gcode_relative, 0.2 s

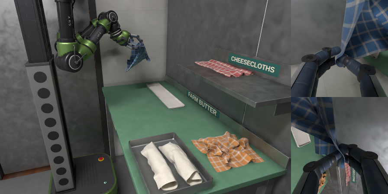R 458 -77 1219, 92 0 -39, 39 1 92, 0, tips 0 -2 144, 12 7 146, -12 6 146. L 458 155 1219, 92 0 -39, -39 0 -92, 0, tips 0 2 145, 12 -6 146, -12 -6 146. Base. Camera 103 -1269 1393, 28 88 -39, 95 -31 -1

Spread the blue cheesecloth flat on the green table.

G4 P0
